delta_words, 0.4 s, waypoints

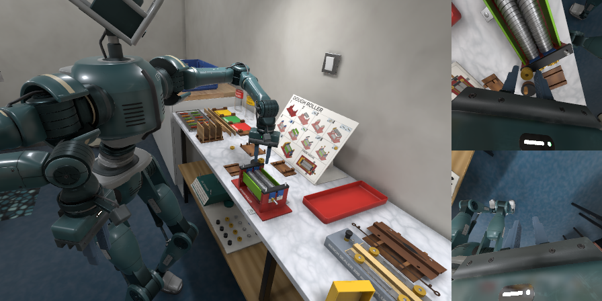R -237 422 332, 1 100 1, -16 1 -99, 25. L 163 480 825, 0 100 0, -95 0 31, 33. Base. Camera 597, 2 48 88, 100 -4 0

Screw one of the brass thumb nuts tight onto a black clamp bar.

R right 0 L right 0 ccw 7 close 33 B500500500
